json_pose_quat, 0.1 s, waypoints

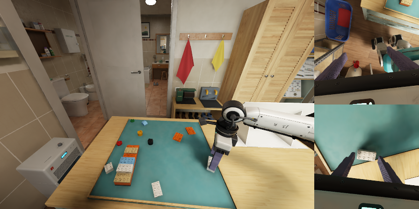R 352 -372 53, 0 0 -100, 66 -75 0, 73. L 232 292 324, 0 0 -100, 0 -100 0, 128. Base. Head -20 29. Camera 156 -31 500, 83 -29 -48, -34 -94 0
{"right": {"position": [0.352, -0.372, 0.053], "rotation": [0.000, 0.936, 0.353, -0.001], "gripper": 0.073}, "left": {"position": [0.232, 0.292, 0.324], "rotation": [0.000, 1.000, 0.000, 0.000], "gripper": 0.128}, "base": [0.000, 0.000, 0.000], "head": [-0.342, 0.499]}

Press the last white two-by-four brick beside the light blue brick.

{"right": {"rotation": [-0.001, 0.937, 0.350, 0.000]}, "left": {"position": [0.231, 0.292, 0.324]}, "base": [0.000, 0.000, -0.001], "head": [-0.324, 0.499]}
